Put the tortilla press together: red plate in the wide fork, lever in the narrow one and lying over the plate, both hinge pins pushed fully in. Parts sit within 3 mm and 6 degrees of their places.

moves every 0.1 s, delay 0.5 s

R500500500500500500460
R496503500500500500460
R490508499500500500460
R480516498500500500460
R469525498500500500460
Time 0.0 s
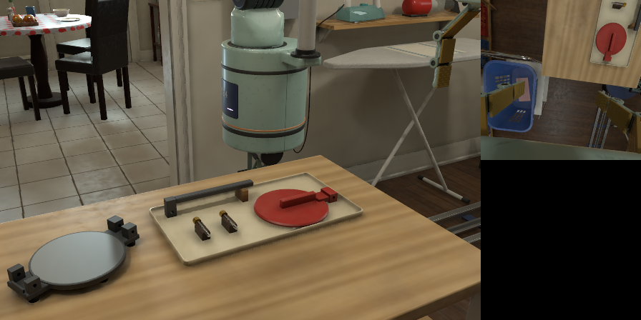C525 R607566458500600500454500589176e563419548

R462531499500500500460
R459532499500500500460
R458531501500500500460
R457530503500500500460
R457529506499500500460
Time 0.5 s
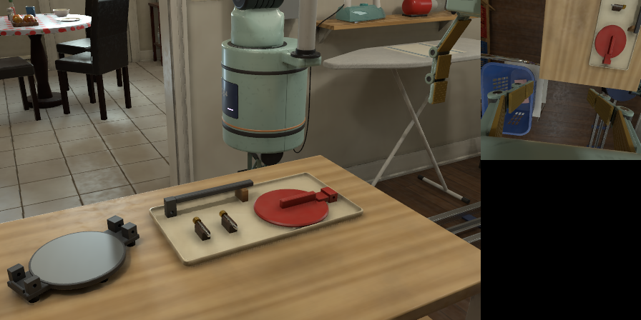C525 R603569457500600500454500589142e561419546

R457529508499500501460
R456527512500500501473
R456526515
R457523521
R459519525
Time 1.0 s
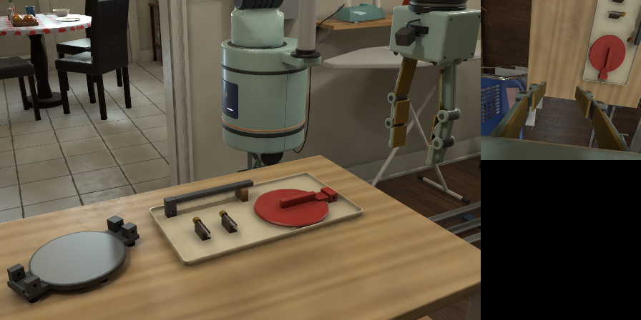C525 R578588457501600501454500589074e551423539

R461515530
R462512534
R464513536
R465516535
R472521528
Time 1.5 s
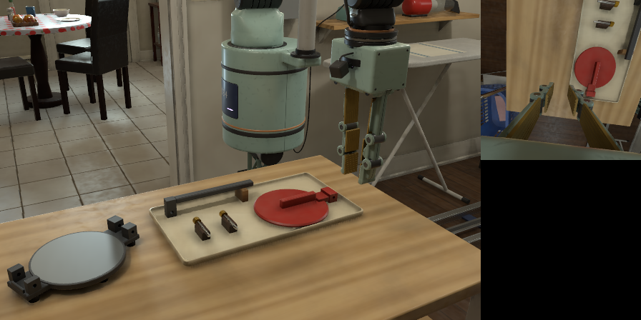C525 R555603465501600500454501589040e539424534

R481525519
R491522510501499502500
R497515504
R500507501501500501500
R500503500
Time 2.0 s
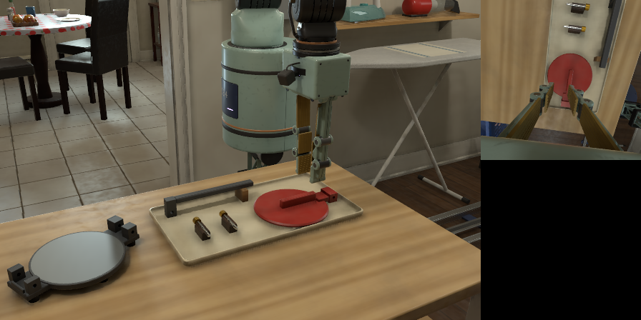C525 R534611483501600499454501589040e527420536

hold
hold
hold
R500501499
R500504499
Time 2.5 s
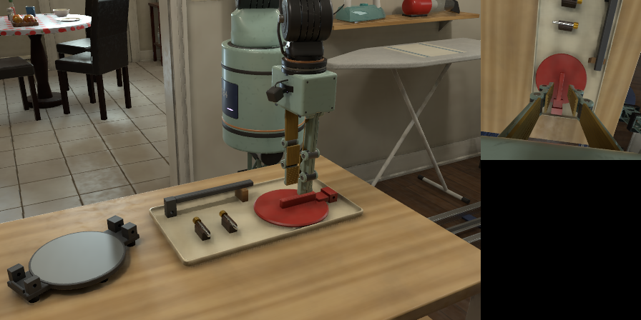C525 R531619487500600500453500588040e525425531

R500509499500500500484
R501515499
R501519499
R500516500
R500511500
hold
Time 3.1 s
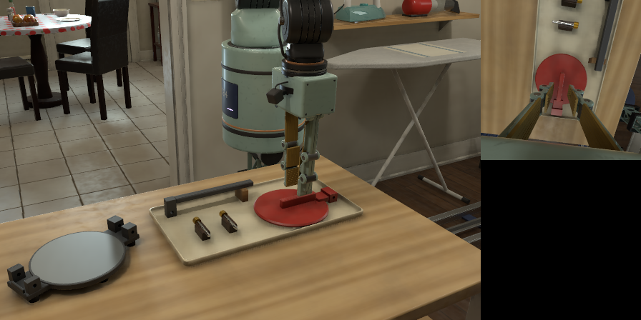C525 R531620487500600500453500588040e525426530

R500502500
hold
R500500500500500500476
R500500500
hold
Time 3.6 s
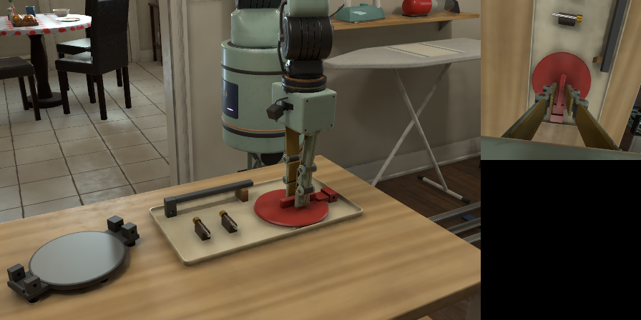C525 R531628486500600500453500588024e526432525

hold
hold
hold
hold
hold
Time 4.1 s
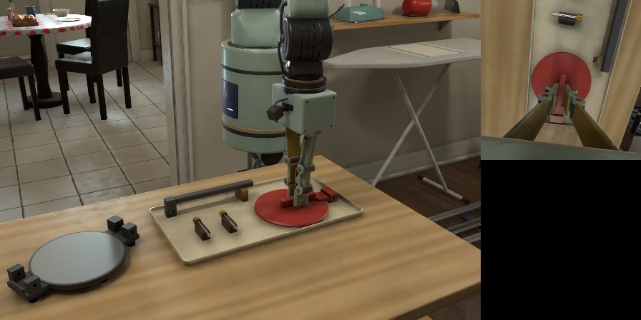C525 R531628486500600500453500588014e526432525

R500492500
R500484500500497500500
R498476499499491500500
R495469497499485500500
R491471495500482500500
R487476493500481500500
R484484490500482500500
R482486491500482500500
R480489490499482501500
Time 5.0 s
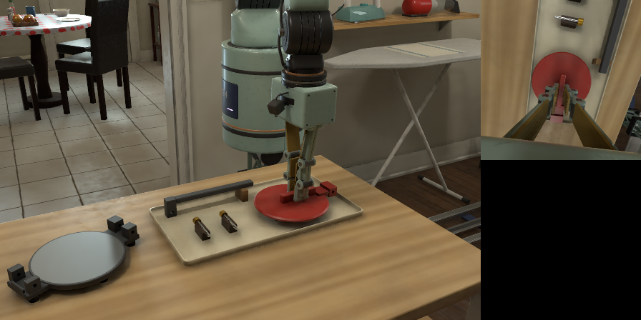C525 R531624486500600500447500585014e526429528

R480492490499482501500
R480494490499482500500
R479495490499482500500
R479495489499481501500
R479496489499482501500
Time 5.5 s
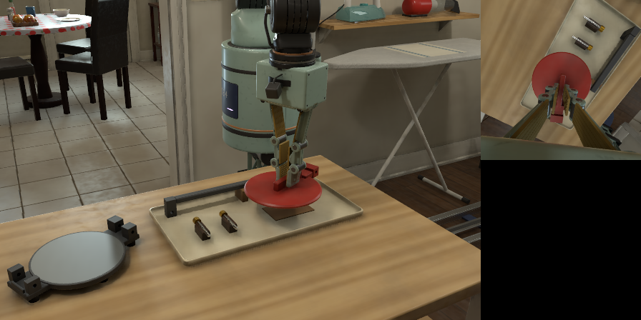C525 R523614482501600501421500561014e519423532

R479496490500482501500
R479495490499482500500
R480495489499482500500
R479496489499482501500
R479496489499482501500
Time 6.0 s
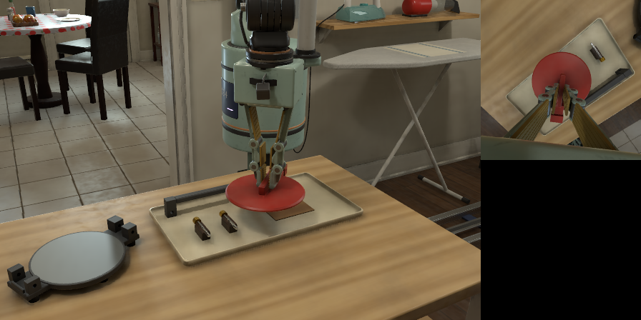C525 R513613477501600500405501532014e512424531

R479496490499482501500
R480495490499482501500
R480495490499482500500
R479495490499482500500
R479496490499482501500
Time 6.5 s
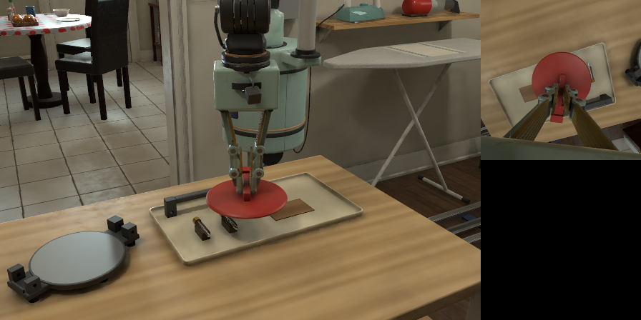C525 R501613470501600501400501493014e504426529

R479496489499482501500
R480495489499482501500
R480495490499482500500
R479496490499482500500
R479496490499482500500
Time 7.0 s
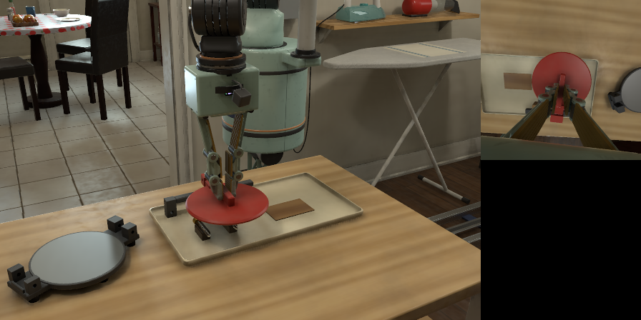C525 R490613465501600501409501458014e497429527

R479495489499482501500
R479495490499482501500
R480496489499482501500
R480496490499482500500
R479495490499482500500
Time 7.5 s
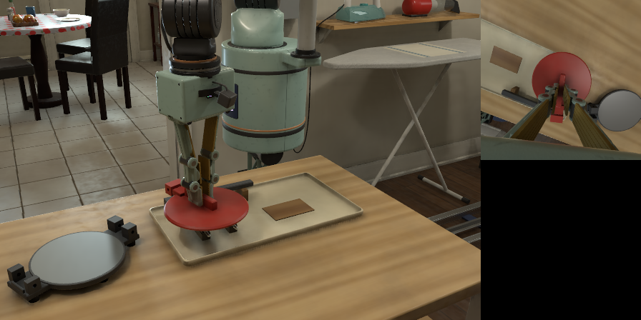C525 R480613459501600501428501431014e490432526

R479495490499482501500
R480496489499482501500
R479496489499482501500
R479495490499482500500
R480495490498482500500
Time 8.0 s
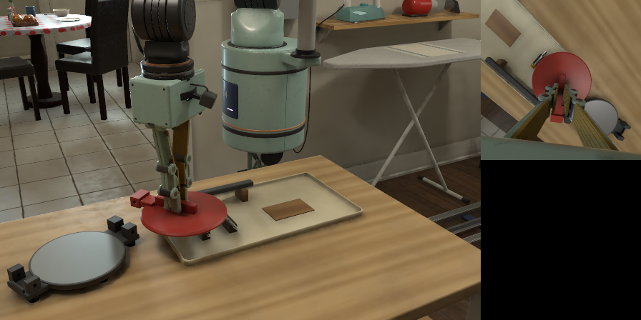C525 R468613452500600501460501408014e483436524

R479495490499482501500
R479495490499482501500
R480496489499482500500
R480496490499482500500
R479496490499482501500
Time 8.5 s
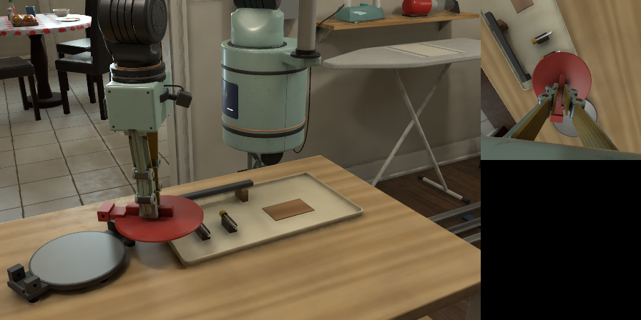C525 R456613446500600501496501400014e476441522

R479495490499482501500
R480495490499481501500
R479496489499482501500
R479496489499482500500
R479497490499482500500
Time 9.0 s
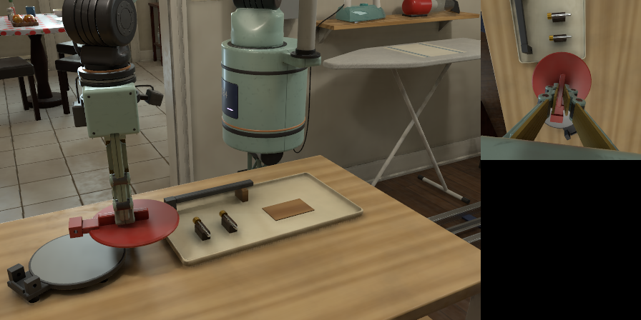C525 R445613441501600501531500405014e470446521

R479498490499482501500
R480500489498486501500
R481502490499490501500
R486505494
R492504496499499501500
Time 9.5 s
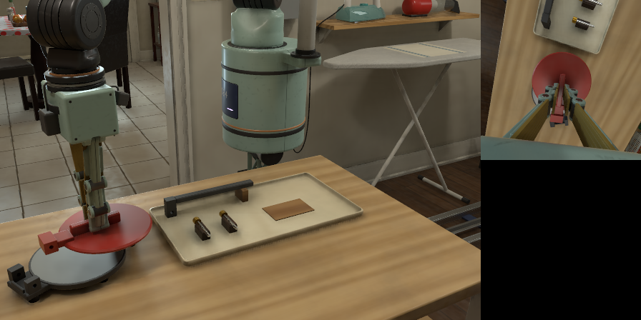C525 R434613434500600501563500422014e464452519

R498500499
R500497500499500500500
R501496501
hold
hold
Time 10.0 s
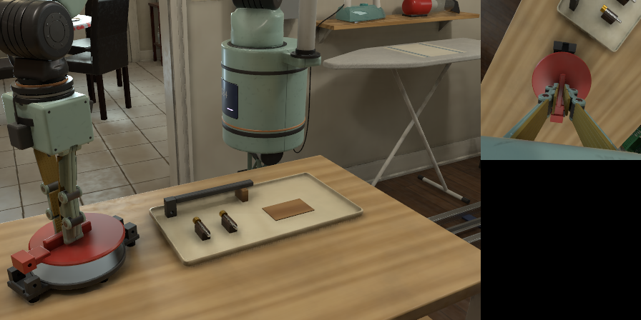C525 R424616429500600501580500440014e458461516

hold
hold
hold
hold
hold
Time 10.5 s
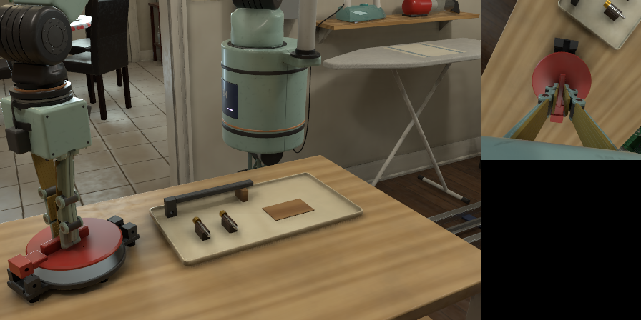C525 R423618429500600500580500440013e457461516

hold
R501496502
R501498503500500499500
R501499502
hold
R501497500
R501497500
R501499500
R500500501
R500504501
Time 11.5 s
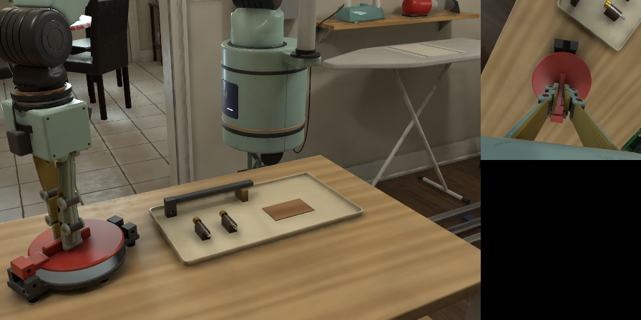C525 R423619429501600500580499440013e457461516

R499507500
R499505499
R499501499
hold
R500497501
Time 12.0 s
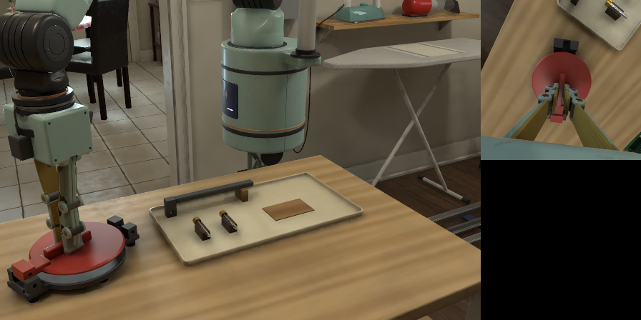C525 R424621430501600500580499440014e457462516

hold
hold
R500501500500500500510
hold
hold
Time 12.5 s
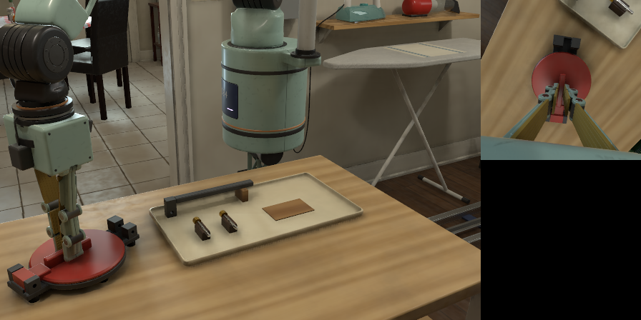C525 R423625429501600500580499440014e456465515

hold
R500499501
R500492501
R502483502500500500516
R509475509500503500500
R518472518501506500500
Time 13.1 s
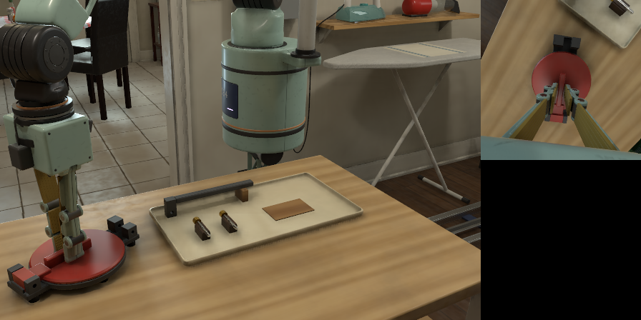C525 R423625429501600499580499440020e456465515

R529479529501508500500
R536490535501509500500
R540497539501509500500
R540499539502509499500
R540500540502509499500
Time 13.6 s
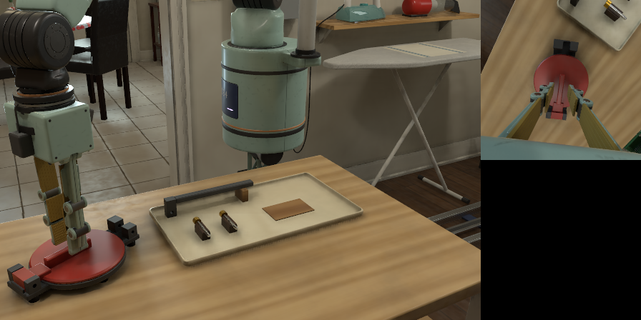C525 R425618431501600499579499438040e457459517

R540500540502509499500
R540499540502509499500
R540500539503509499500
R540501539503509498500
R539501539503508498500
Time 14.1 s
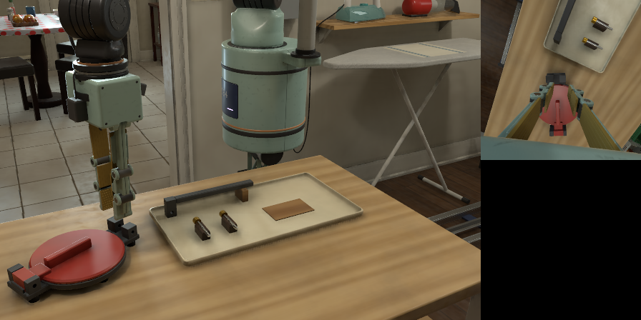C525 R443612449500600498568499426040e468440526

R535502536502507499500
R530505530502506499500
R520506520
R510507510
R503505503
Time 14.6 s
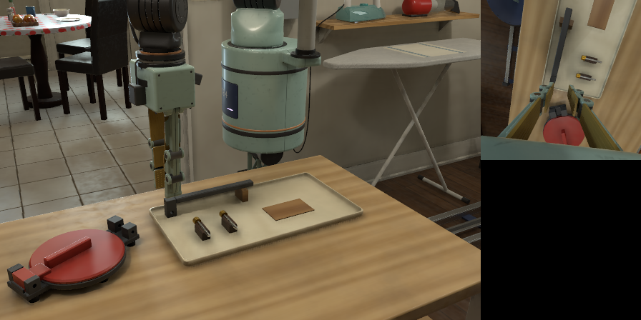C525 R464613471499600498554499416040e480427532

hold
R500501500
hold
hold
hold
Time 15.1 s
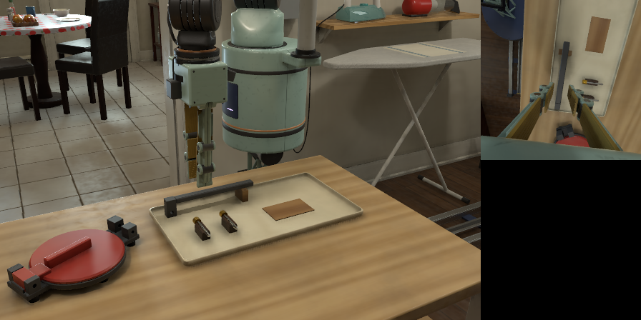C525 R477615485499600498547499412040e488423534

hold
hold
hold
R499501499
hold
hold
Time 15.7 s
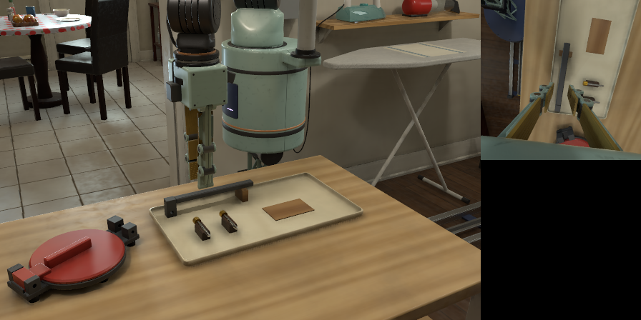C525 R478615485500600500547500412040e487424534

hold
R500504500
R500509500500500500488
R500515500
R500518500
R500517500
R500512500
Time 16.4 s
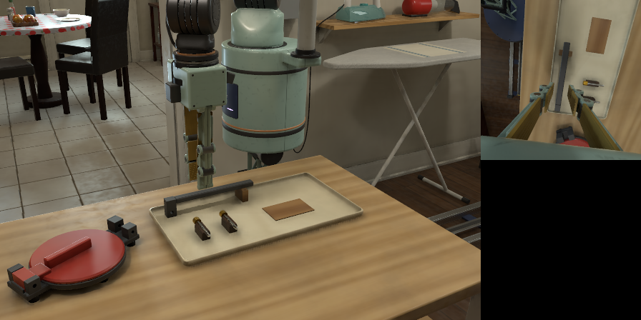C525 R477616485500600500547500412040e487424533

R500505500
R500502500
hold
R500500500500500500472
hold
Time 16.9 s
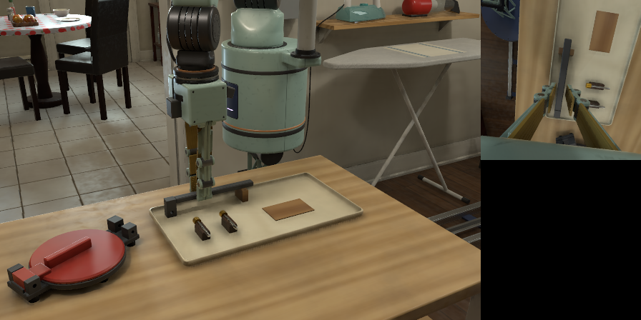C525 R477624485500600500547500412028e486430529

hold
hold
hold
hold
R500493500500501500500
R500486500500502500500
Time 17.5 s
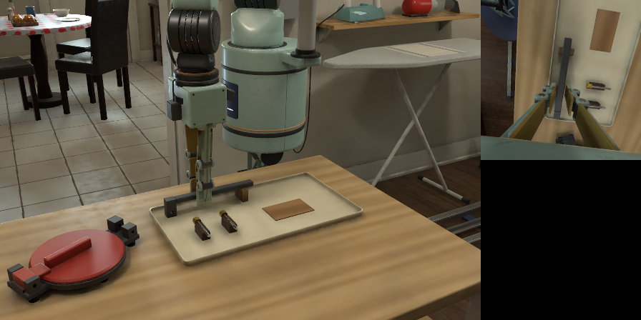C525 R477625485500600500547500412019e486431528

R499481500500508500500
R498480498500515500500
R496482496500519500500
R495484495500519500500
R493486493500519500500
R491488492501519500500
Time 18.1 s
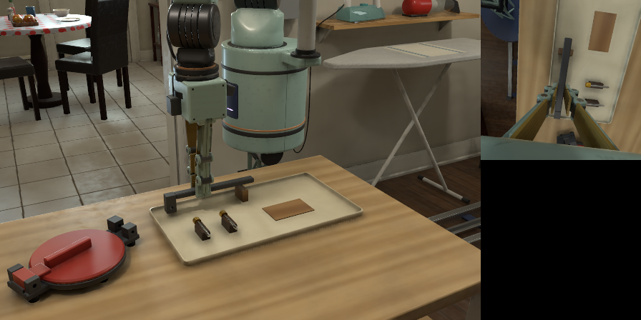C525 R477621485500600500544500410017e486429529

R489491490500519500500
R489493489500518500500
R489494489500518500500
R488495488499519500500
R488497489499519500500
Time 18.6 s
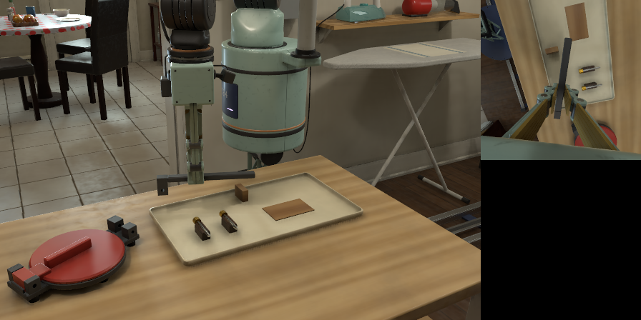C525 R475613482500600500510500400017e486423534

R487497489499518501500
R488498488500518501500
R488498488500519500500
R488499488500519500500
R488499488499518501500
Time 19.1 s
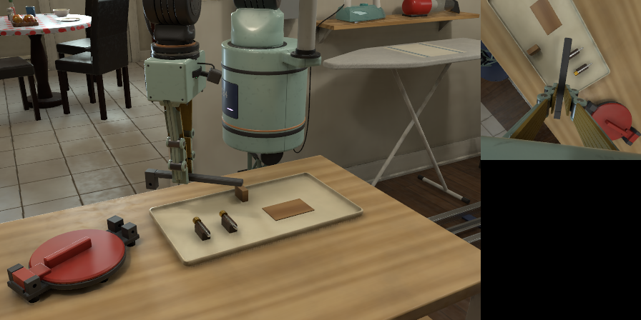C525 R468610476500600500474500404017e483424535

R488499489499518501500
R487499489499519500500
R487499489499519500500
R488499488499519500500
R488498488500519501500
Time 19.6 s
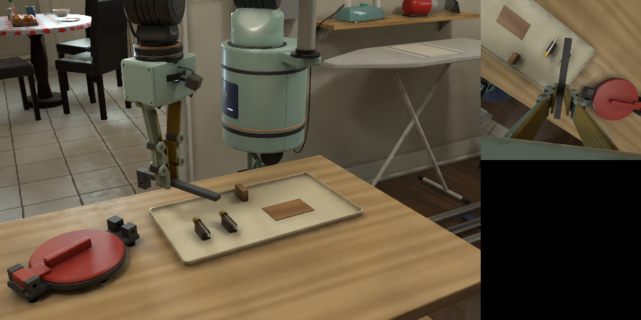C525 R462609470500600501441501419017e479427533

R488498488499518501500
R488499489499518500500
R487499488499519500500
R487499488499519500500
R488499488499518501500
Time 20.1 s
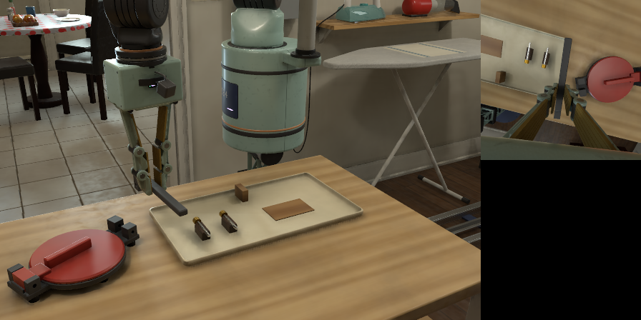C525 R456610464501600501418501443017e475430531

R488499489499518501500
R488499489500519501500
R488499488500518500500
R488499488499518500500
R488499488499519501500
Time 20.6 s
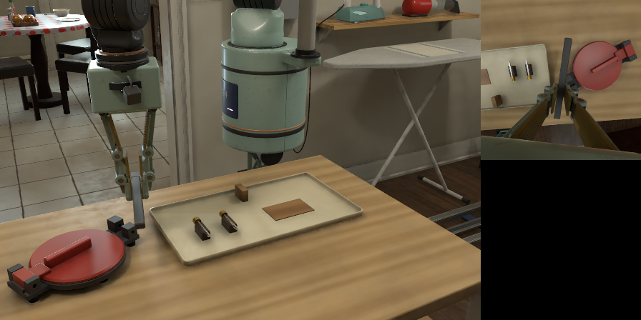C525 R448610457501600501402501479017e471434529

R488499489499519501500
R488499488499519501500
R487500488499519500500
R488500489499518500500
R488501488499518501500
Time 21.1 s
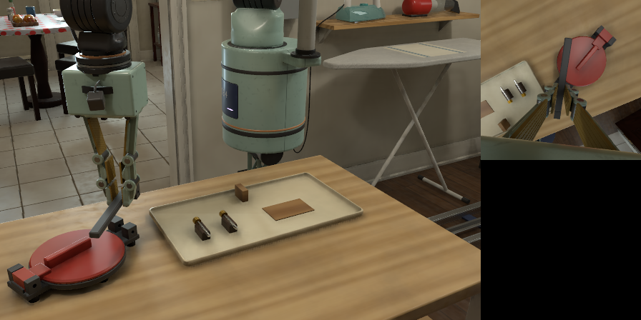C525 R442610450501600501401500515017e468439526

R487503488499515501500
R487505487499510501500
R490507490499505500500
R494507495
R497504498
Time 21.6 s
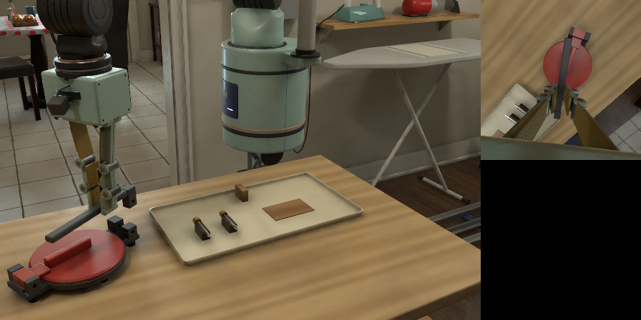C525 R435610444501600501413500549017e464444524

R499500500
hold
hold
hold
hold
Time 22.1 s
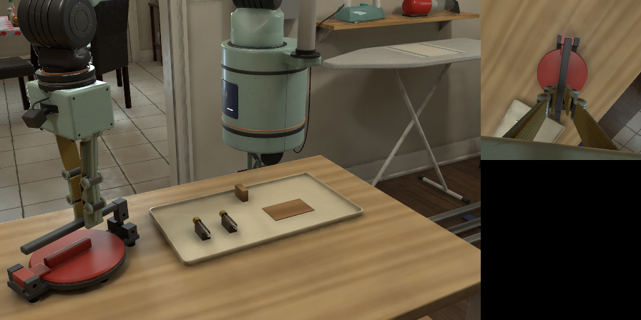C525 R430614439501600501420500560017e461450521

R500499500
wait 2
R500501501
R501504501
R501504500
hold
R500500499
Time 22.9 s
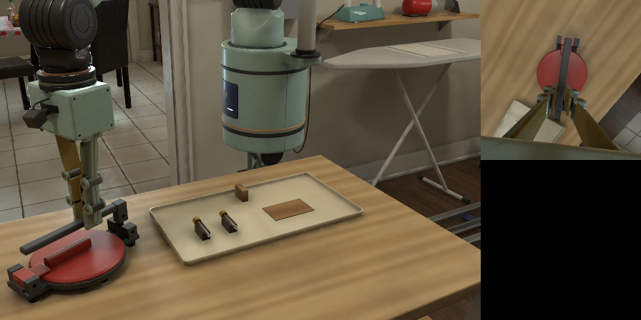C525 R430614439500600500420500560017e461450521

R501501499
R500503500
R500504500
R499508500
R500511501
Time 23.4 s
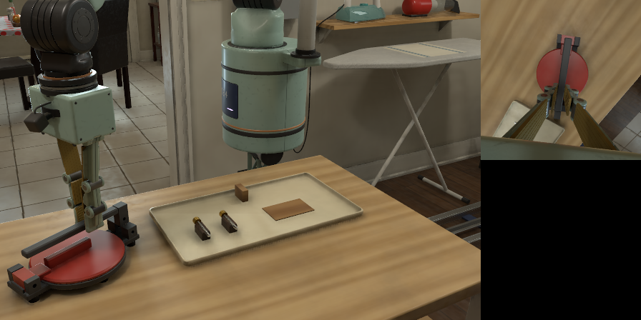C525 R431615439500600500420500560017e461451520

R500509501
R501504501
R501500501
hold
R500500500
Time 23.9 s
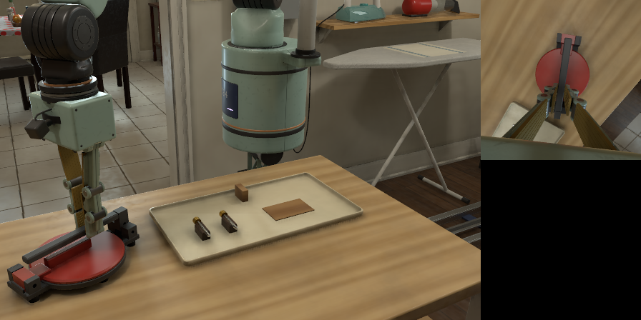C525 R431619439500600500420500560017e461453519

hold
hold
hold
R500501500500500500510
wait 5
R500496500
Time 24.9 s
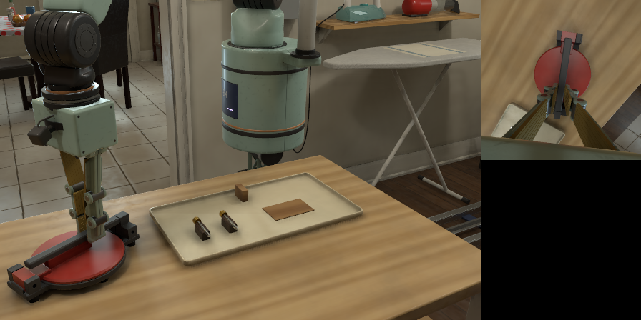C525 R431621439500600500420500560017e461455519

R499489500
R504483502500497500512
R512482506500491500500
R521486511500487500500
R527491515501484500500
R531496517501482500500
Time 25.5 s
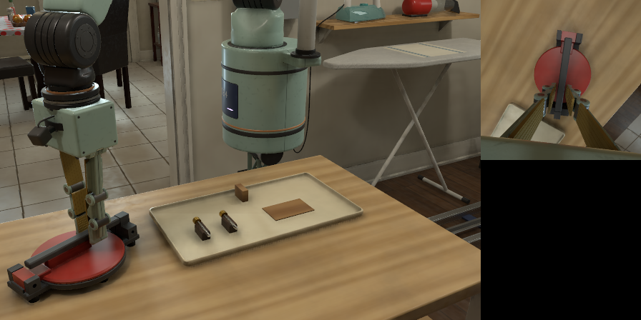C525 R431621439500600500420500560028e461454519

R533499518501481500500
R533499519501481499500
R533499517501482499500
R532500517501482499500
R533500518502482499500
